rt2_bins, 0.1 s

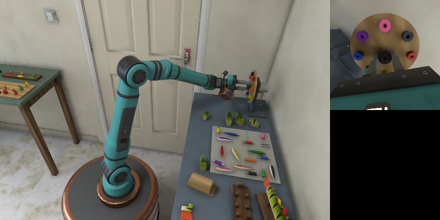R 741 497 170, 100 3 0, 0 -16 99, 33. Base. Camera 517 -734 875, -18 77 -61, 97 22 0

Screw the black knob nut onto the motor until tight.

0 128 128 127 142 128 129 200 128 128 128
